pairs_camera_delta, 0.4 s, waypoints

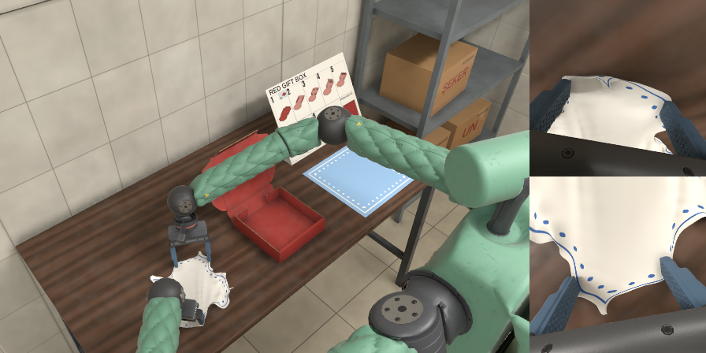R -223 258 1494, 7 90 43, -98 15 -16, 90. L -229 393 1346, 5 50 86, -99 -9 10, 99. Base. Camera 1214, 0 -74 -68

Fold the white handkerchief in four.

R: position x=+0 y=+4 z=+12 rotation rx=+0.5 ry=-0.6 rz=-0.1 grip=+3 | L: position x=+0 y=+11 z=+1 rotation rx=-0.5 ry=-0.6 rz=-0.3 grip=+6 | base forward=+0 left=+0 turn_left=+0.0
